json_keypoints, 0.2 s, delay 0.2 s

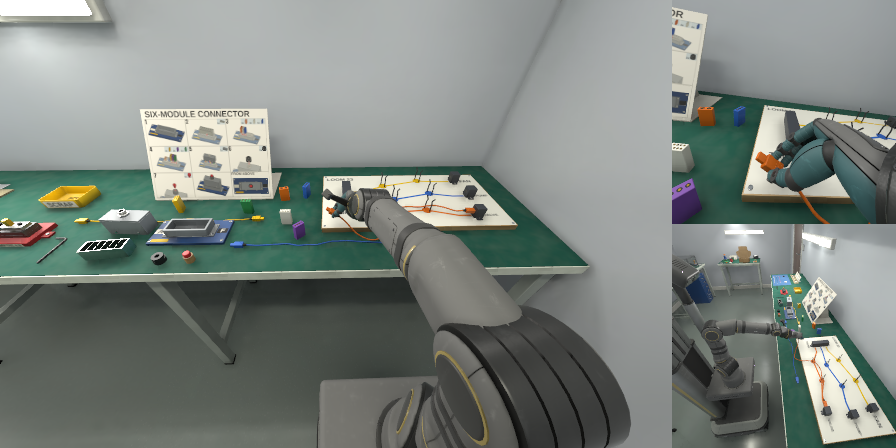R 525 139 78, 29 52 -80, 91 -40 8, 11, tips 11 25 105, 19 47 106, 3 50 106. Base. Camera 23 156 474, 75 -2 -66, -3 -100 0
{"arm": {"points": [490.1, 77.3, 174.5, 511.2, 145.6, 76.9, 539.6, 133.2, 79.3], "thumb": [10.8, 25.2, 105.0], "index": [19.0, 47.4, 105.7], "middle": [3.1, 50.4, 105.6]}, "base": [0.0, 0.0, 0.000]}

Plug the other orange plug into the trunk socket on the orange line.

{"arm": {"points": [547.0, 4.9, 170.1, 579.5, 78.1, 80.1, 596.9, 68.1, 80.5], "thumb": [13.8, 44.2, 99.0], "index": [17.0, 35.4, 101.7], "middle": [3.9, 43.7, 102.7]}, "base": [0.0, -0.1, 0.000]}
